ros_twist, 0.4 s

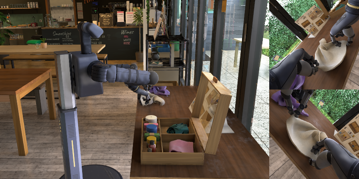R 478 5 17, 6 -1 -100, 98 -19 6, 22, tips 15 27 125, 24 64 125, 6 64 125, -10 40 66, -22 39 60. L 578 140 74, 11 -18 -98, -52 83 -21, 0, tips 13 -37 125, 25 -49 125, 3 -50 126, -10 -43 56, -22 -42 51. Base. Camera -411 -1755 743, 40 87 -30, 91 -42 -2

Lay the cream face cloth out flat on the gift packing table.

right_twist: {linear: {x: 0.015, y: -0.004, z: 0.002}, angular: {x: 0.02, y: 0.08, z: 0.00}}
right_gripper: {position: 0.007}
right_thumb: {thumb_x: 0.000, thumb_y: 0.016, thumb_z: -0.002}
right_index: {index_x: 0.000, index_y: -0.016, index_z: 0.000}
right_middle: {middle_x: 0.000, middle_y: -0.014, middle_z: -0.001}
right_ring: {ring_x: 0.000, ring_y: 0.000, ring_z: 0.000}
right_little: {little_x: 0.000, little_y: 0.000, little_z: 0.000}
left_twist: {linear: {x: -0.001, y: 0.000, z: 0.000}, angular: {x: 0.00, y: 0.00, z: 0.00}}
left_gripper: {position: 0.000}
left_thumb: {thumb_x: 0.000, thumb_y: 0.000, thumb_z: 0.000}
left_index: {index_x: 0.000, index_y: 0.000, index_z: 0.000}
left_middle: {middle_x: 0.000, middle_y: 0.000, middle_z: 0.000}
left_ring: {ring_x: 0.000, ring_y: 0.000, ring_z: 0.000}
left_little: {little_x: 0.000, little_y: 0.000, little_z: 0.000}
cmd_vel: {linear: {x: 0.000, y: 0.000}, angular: {z: 0.000}}
